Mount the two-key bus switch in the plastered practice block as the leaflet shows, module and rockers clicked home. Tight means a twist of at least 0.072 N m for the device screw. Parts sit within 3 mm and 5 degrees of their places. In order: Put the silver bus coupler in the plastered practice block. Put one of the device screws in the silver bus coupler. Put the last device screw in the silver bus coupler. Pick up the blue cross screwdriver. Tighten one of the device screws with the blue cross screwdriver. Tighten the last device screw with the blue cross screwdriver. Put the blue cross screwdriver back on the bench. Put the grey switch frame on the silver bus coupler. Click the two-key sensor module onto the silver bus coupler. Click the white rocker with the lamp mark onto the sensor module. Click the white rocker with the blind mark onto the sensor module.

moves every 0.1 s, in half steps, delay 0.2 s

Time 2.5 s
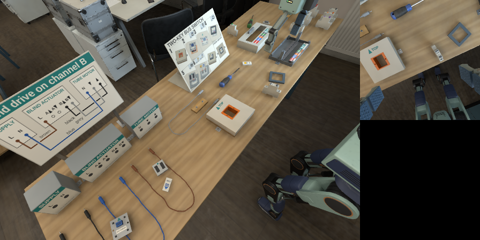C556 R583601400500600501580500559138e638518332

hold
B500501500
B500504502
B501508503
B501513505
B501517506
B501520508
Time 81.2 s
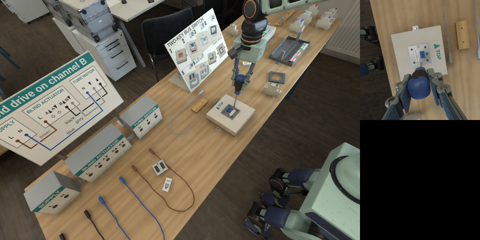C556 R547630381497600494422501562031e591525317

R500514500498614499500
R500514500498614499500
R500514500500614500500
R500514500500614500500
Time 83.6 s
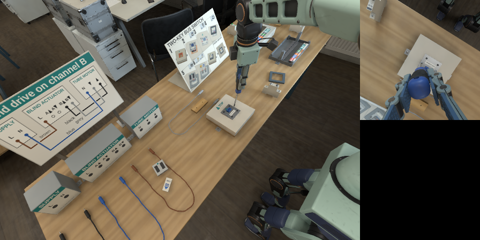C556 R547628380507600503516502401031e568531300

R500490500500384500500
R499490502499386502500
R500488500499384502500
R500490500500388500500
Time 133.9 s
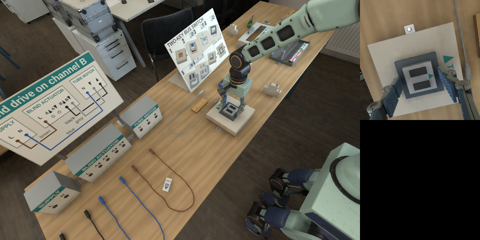C556 R542665375500600500426500567072e582534327

R501444498
R501454498
R500474500
hold
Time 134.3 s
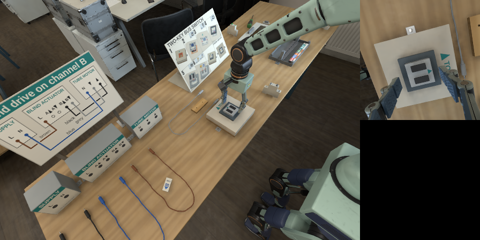C556 R542657375500600500426500567076e585531323

hold
hold
hold
B501499500
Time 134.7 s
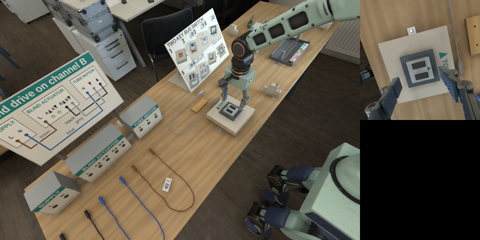C556 R542653375500600500426500567077e586529322

B505493500
B510486500
R500500503 B515479500
B519473500
B521469500
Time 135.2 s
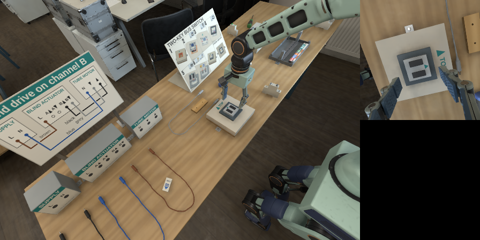C556 R542653377500600500426500567076e587529325

B522468500
B522469500
B521470500
B518474500
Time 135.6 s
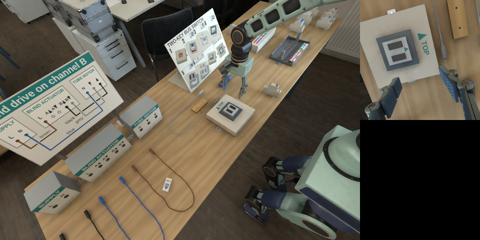C556 R545653394500600500426500567076e589529341

B514480499
B509488499
B503495500
hold
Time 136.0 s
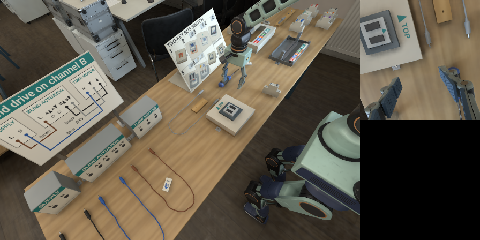C556 R547653408500600499426500567076e591529355

hold
hold
hold
hold
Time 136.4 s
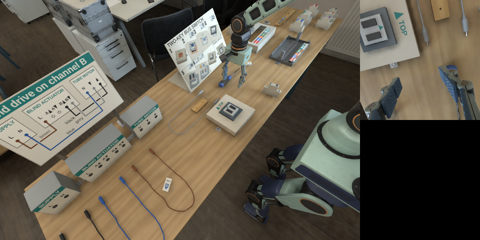C556 R547653409500600500426500567076e591529356

R510500516500520500500
R521500537500542500500
R535500559500562500500
R542502572500578500500
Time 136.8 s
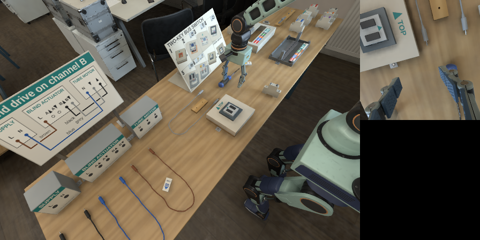C556 R548653411500600500430500571076e591530356

R547502579500588500500
R548500581501592498500
R549500583501592498500
R549502583500590500500
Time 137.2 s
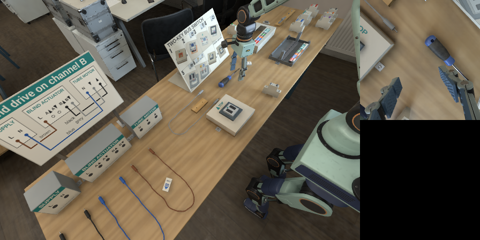C556 R556653426499600499479500598076e590533362

R551502581500590500500
R549500583501594498500
R548500581501592498500
R549502583501592498500
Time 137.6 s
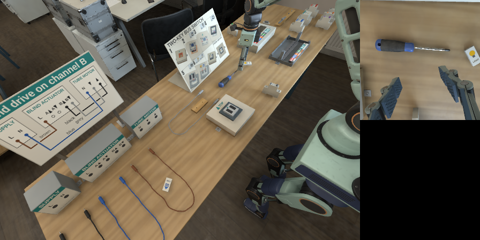C556 R566653442500600499540501592076e588541371

R551502584501592498500
R549508580501590498500
R542538569503578500500
R532570553502562501500e501574547
